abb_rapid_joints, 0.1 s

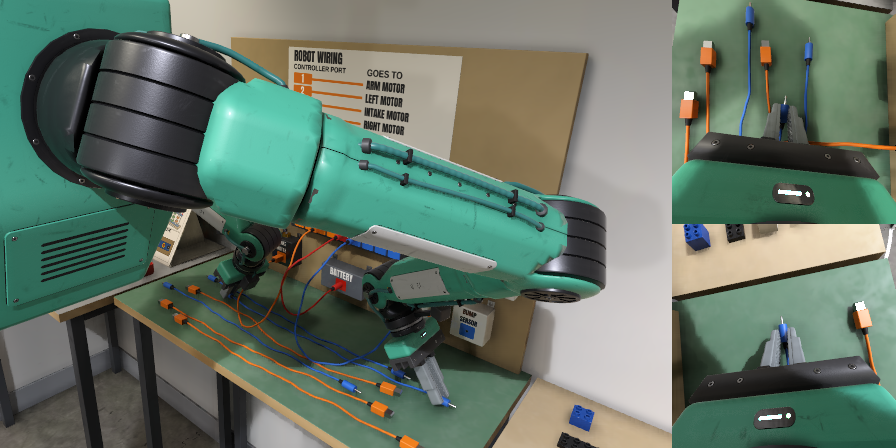R joints 68 38 -110 94 -126 92 -20, 522 -324 825, 0 -57 -82, -100 1 0, 11. L joints 67 27 -110 92 -126 96 -18, 522 225 824, 6 58 -81, 100 -10 0, 11. Torso joints 760. Base. Camera -146 -589 1385, 75 57 -35, 62 -79 5
T_ROB_R: MoveAbsJ [68.4,38.2,-110.0,94.3,-126.3,91.9,-20.4], vmax, fine, tool0;
T_ROB_R: g_MoveTo 11.4;
T_ROB_L: MoveAbsJ [67.4,27.0,-109.7,92.5,-126.3,96.2,-18.0], vmax, fine, tool0;
T_ROB_L: g_MoveTo 11.4;
Set_torso [760.0];
Set_base [0.0,0.0,0.0];

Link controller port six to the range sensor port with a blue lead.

T_ROB_R: MoveAbsJ [70.0,40.9,-110.9,101.8,-127.9,93.7,-20.0], vmax, fine, tool0;
T_ROB_R: g_MoveTo 0.0;
T_ROB_L: MoveAbsJ [68.9,28.8,-110.4,99.6,-127.1,98.4,-17.0], vmax, fine, tool0;
T_ROB_L: g_MoveTo 0.0;
